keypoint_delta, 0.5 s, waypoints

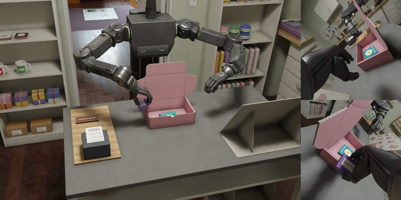R -32 840 1354, 1 100 1, 96 -2 29, 44, tips 12 12 105, 17 68 105, 3 68 105, -10 68 102, -24 65 91. L 326 810 1430, -30 94 -16, 83 34 44, 36, tips 12 -15 104, 18 -63 105, 3 -64 106, -11 -64 102, -23 -66 92. Base. Camera 975, 1 52 85, 100 -1 0

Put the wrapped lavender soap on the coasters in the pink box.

R624512535515500502486500494t501530492i499483497m500490498r501495499l500500500 L500500500501500501501500501t500499500m500500499l500500500 B500500500
